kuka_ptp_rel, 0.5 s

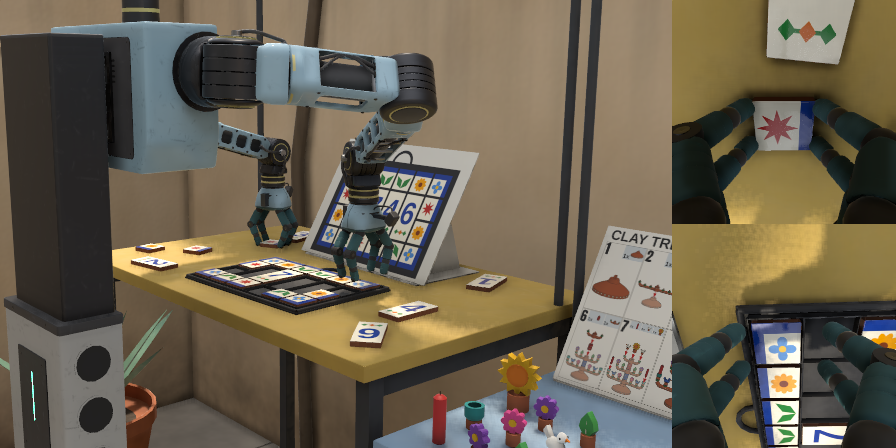R joints 87 29 -116 93 -95 63 67, 461 -110 47, 1 0 -100, -100 1 -1, 61, tips 19 -38 131, 19 39 131, -19 38 131, -19 -39 131. L joints 65 28 -74 32 -105 73 -65, 596 350 14, 0 0 -100, 37 -93 0, 45, tips 19 30 131, 19 -31 131, -19 -30 131, -19 31 131. Torso joints 792. Base. Camera -664 -1268 442, 66 73 -19, 74 -67 1

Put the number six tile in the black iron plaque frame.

R: PTP_REL {A1 3.12, A2 12.21, A3 -4.08, A4 14.30, A5 -4.95, A6 -1.49, A7 14.11}
R: GRIP(61.2)
L: PTP_REL {A1 -0.70, A2 9.39, A3 -0.84, A4 23.79, A5 -1.33, A6 4.72, A7 12.23}
L: GRIP(30.1)
SET_torso({t1 2.4})
